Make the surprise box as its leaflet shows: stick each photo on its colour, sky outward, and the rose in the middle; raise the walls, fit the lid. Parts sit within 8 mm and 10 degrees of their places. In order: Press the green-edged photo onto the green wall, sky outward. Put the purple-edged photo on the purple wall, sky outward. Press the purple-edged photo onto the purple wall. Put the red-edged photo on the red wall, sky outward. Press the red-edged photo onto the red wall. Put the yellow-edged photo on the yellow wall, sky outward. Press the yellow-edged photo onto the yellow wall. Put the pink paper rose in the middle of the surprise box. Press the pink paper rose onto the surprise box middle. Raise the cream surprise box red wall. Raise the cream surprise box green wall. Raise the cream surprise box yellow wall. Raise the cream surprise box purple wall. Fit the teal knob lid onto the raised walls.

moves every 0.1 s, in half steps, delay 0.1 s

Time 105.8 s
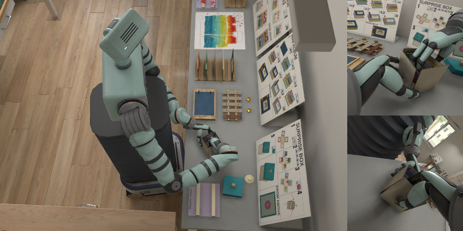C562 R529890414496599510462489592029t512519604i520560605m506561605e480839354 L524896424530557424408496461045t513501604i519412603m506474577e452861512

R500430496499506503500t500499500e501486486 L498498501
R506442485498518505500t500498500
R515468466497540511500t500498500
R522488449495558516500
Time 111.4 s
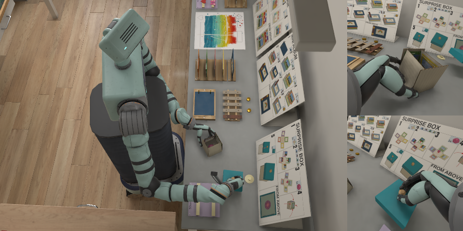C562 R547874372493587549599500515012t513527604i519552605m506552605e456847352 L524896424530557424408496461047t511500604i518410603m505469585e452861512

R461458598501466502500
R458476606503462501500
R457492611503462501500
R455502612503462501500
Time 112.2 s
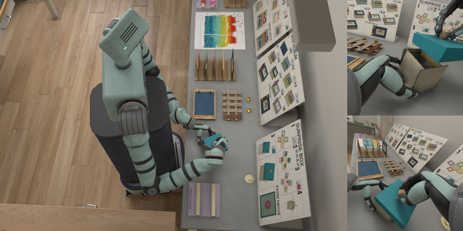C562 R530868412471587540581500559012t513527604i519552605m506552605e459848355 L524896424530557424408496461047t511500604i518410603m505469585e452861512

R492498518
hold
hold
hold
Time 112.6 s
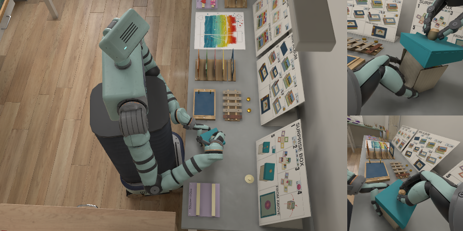C562 R528868417468586539577500564012t513527604i519552605m506552605e461849356 L524896424530557424408496461047t511500604i518410603m505469585e452861512

R498502501
R497506504502502499500
R497512504503502498500
R497518504503502498500
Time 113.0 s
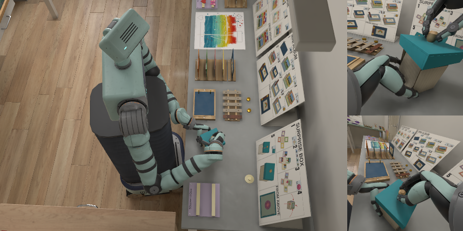C562 R528870417469586540577499564012t513527604i519552605m506552605e460849357 L524896424530557424408496461047t511500604i518410603m505469585e452861512

R497520502
R497520502
R498516501
R498508501
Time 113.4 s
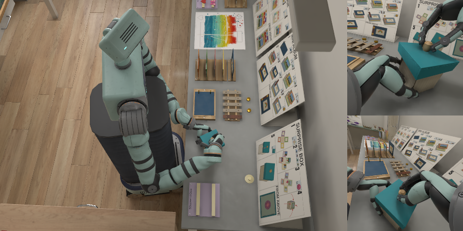C562 R528875418469586541578498563012t513527604i519552605m506552605e457851358 L524896424530557424408496461047t511500604i518410603m505469585e452861512

hold
R499498503
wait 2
Lt501507500i501495498m500504495
Lt505505500i501497498
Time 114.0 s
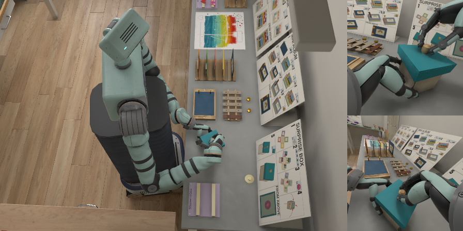C562 R528876418469586541578498563012t513527604i519552605m506552605e457851359 L524896424530557424408496461048t511500604i518410603m505469585e452861512

Lt505508499i502497498
Lt504510498i501495498
Lt501509498i501493497
Lt499508497i500493497
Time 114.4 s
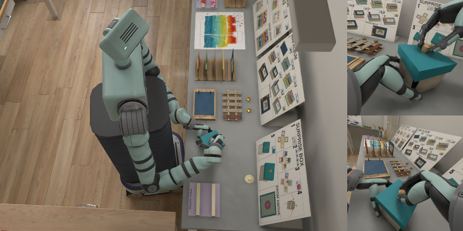C562 R528876418469586541578498563012t513527604i519552605m506552605e457851359 L524896424530557424408496461056t516508604i519406601m505473580e452861512

Lt498509496i500495497
Lt498510495i500495497
Lt498508496i500495497
Li500495497
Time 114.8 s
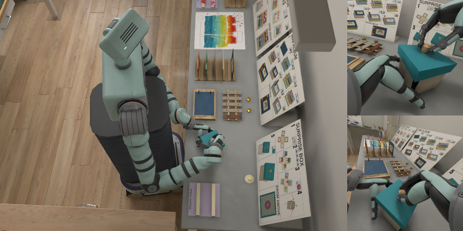C562 R528876418469586541578498563012t513527604i519552605m506552605e457851359 L524896424530557424408496461071t514520599i520398597m505473580e452861512

Li500496497
hold
Li500499499
L496494505500498500500
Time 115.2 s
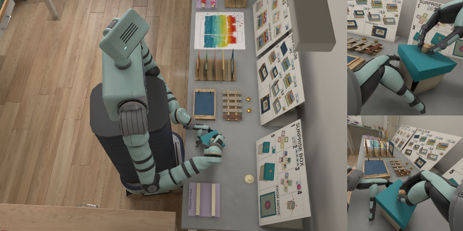C562 R528876418469586541578498563012t513527604i519552605m506552605e457851359 L524896424530557424408496461078t513523598i520393593m505473580e452861512

L493492513500496500500
L489484525499496498500i500501501
R497498502 L484474537499496498500t501501500i500502502
R497500502 L476464548500496500500e474506544
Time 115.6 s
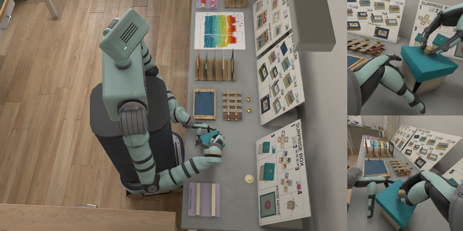C562 R528876418469586541578498563012t513527604i519552605m506552605e457851359 L523895427531557424409496459078t513523598i520393593m505473580e449862513

R498504501 L471456560i500503502e474504556
R498506501 L470448565t500503498i500502502e471502562
R498506501 L467442569i500502502e467498564
R498506501t500508498i500495498m499496499 L467436569i500501501e468494561
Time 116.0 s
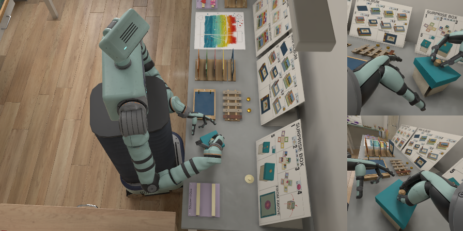C562 R528877418469586541578498563012t513527604i519552605m506552605e457852359 L516884441533558425409496458076t514523598i520396596m505473580e441863529

L469438563i500499499e472492557
R498506501 L477452549i500498499
L487468530
L494484515
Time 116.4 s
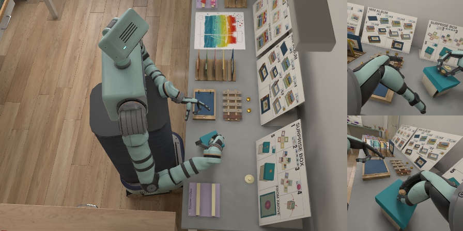C562 R528877418470586541578497563012t513527604i520551605m505552604e457852359 L511874452533557425409496458077t514524597i520395596m505473580e437862537

Li500499499
hold
hold
hold
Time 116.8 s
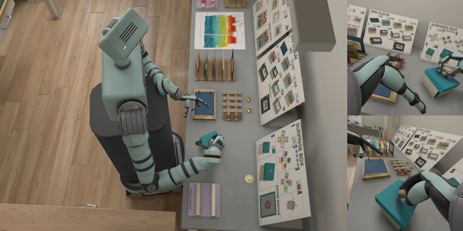C562 R528877418470586541578497563012t513527604i520551605m505552604e457852359 L510872454533557425409496458078t514523597i520394595m505473580e436861539

L502498499i500500501
L503498498
hold
Li500499499
hold
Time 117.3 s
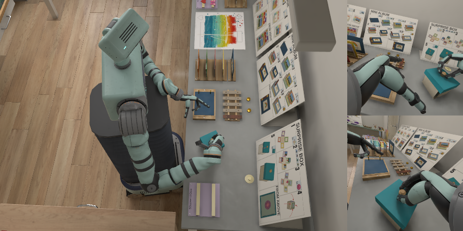C562 R528877418470586541578497563012t513527604i520551605m505552604e457852359 L510872454533557425409496458077t514523597i520395596m505473580e436861538

hold
R500498500500500500500
hold
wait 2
R498496501
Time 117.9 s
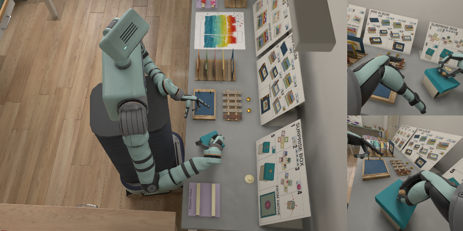C562 R528877418470586541577497563012t513527604i520551605m505552605e457852359 L510872454533557425409496458077t514523597i520395596m505473580e436861538

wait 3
Rt500506498i499497499m500498499
Rt500502500i500499500m500499500
Rt500499500i500501500m500501500
Rt500499500i500501500m500501500
Rt500498500i500502500m500502500
Rt500497500i500503500m500503500
Rt500494500i500506500m500507500
Rt500494500i500506500
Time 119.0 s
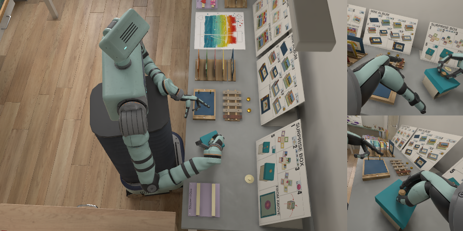C562 R528877418470586541578497563018t513524604i520555605m505555605e457852359 L510872454533557425409496458077t514523597i520395596m505473580e436861538

Li500497498
hold
Ri500501500
R500496500 Li501500500
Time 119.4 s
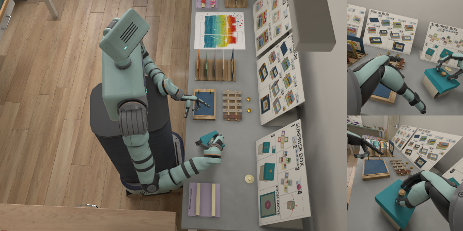C562 R528877418470586541578497563029t513519604i520560605m505560605e457852359 L510872454533557425409496458078t514523597i520392594m505473580e436861538

R501490497 Li500501500
R503472494498502501500 Li500501501
R503458485500506500500
R497454465501514502500
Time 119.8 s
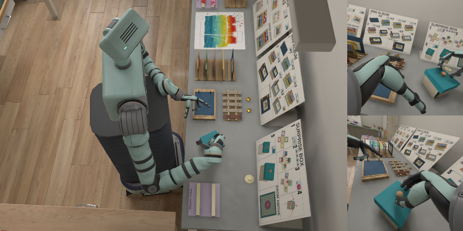C562 R529873416470586541578498562029t513519604i520560605m505560605e458851358 L510872454533557425409496458078t514523597i520393594m505473580e436861538

R489456444504526503500
R484456422505538504500
R479460409505548504500
R477464405505550504500
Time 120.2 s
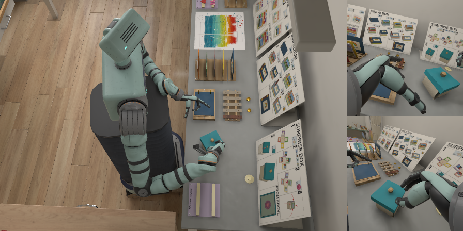C562 R527864402479584549591498542029t513519604i520560605m505560605e450849353 L510872454533557425409496458078t514523597i520393595m505473580e436861538

R477468414505546504500
R484476438505534504500
R490484462502520503500
R495492482501510502500
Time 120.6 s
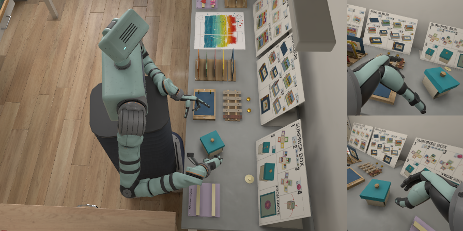C562 R523858385493582557599500513029t513519604i520560605m505560605e435847353 L510872454533557425409496458078t514523597i520393595m505473580e436861538

R500496496
hold
hold
hold
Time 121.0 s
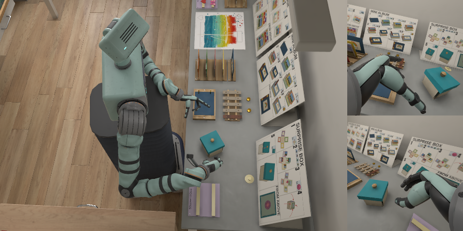C562 R523858384494582557599500511029t513519604i520560605m505560605e434847353 L510872454533557425409496458078t514523597i520393595m505473580e436861538

hold
hold
hold
hold
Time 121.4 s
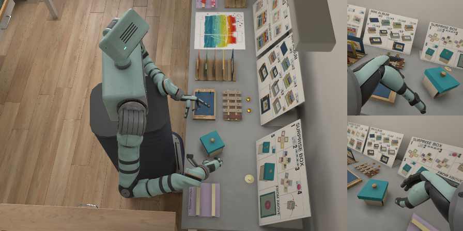C562 R523858384494582557599500511029t513519604i520560605m505560605e434847353 L510872454533557425409496458078t514523597i520393595m505473580e436861538

hold
hold
hold
hold
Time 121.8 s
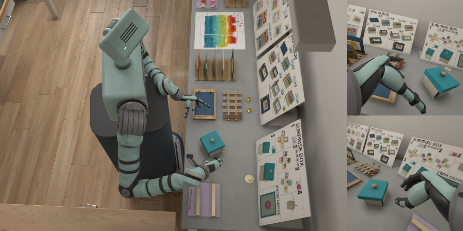C562 R523858384494582557599500511029t513519604i520560605m505560605e434847353 L510872454533557425409496458078t514523597i520393595m505473580e436861538

done
